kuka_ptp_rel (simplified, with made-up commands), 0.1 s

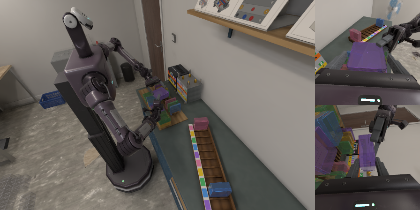R joints 32 52 -85 104 18 22 -45, 432 6 204, 42 91 -1, 1 1 100, 41. L joints 72 68 -113 115 3 16 58, 449 79 229, 32 -87 -37, -94 -34 -1, 110. Torso joints 899. Base. Camera 257 -844 943, 13 72 -68, 96 -26 -10

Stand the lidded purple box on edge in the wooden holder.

R: PTP_REL {A1 -0.73, A2 1.78, A3 1.10, A4 0.36, A5 0.90, A6 0.80, A7 2.10}
R: GRIP(38.3)
L: PTP_REL {A1 1.26, A2 0.82, A3 0.54, A4 1.03, A5 -1.96, A6 -0.52, A7 0.75}
